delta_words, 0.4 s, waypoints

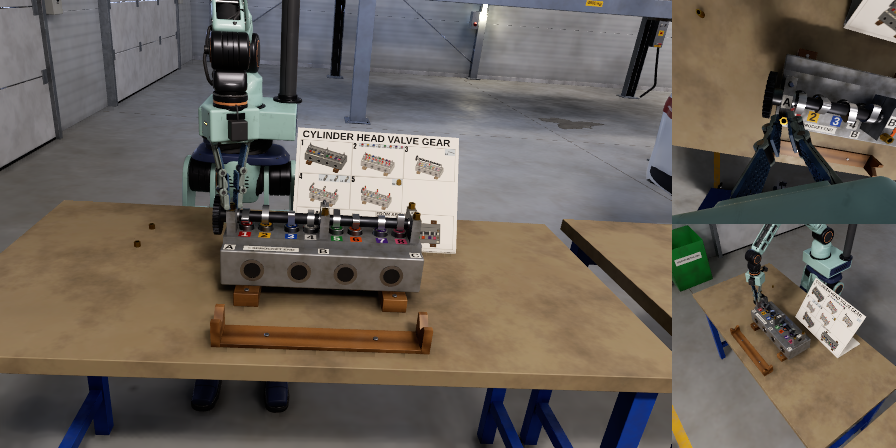R -181 386 996, 1 100 0, 88 0 48, 12. Base. Camera 1387, 3 39 92, 100 -7 0

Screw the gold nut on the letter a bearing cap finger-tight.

R cw 55 close 5 B500500500
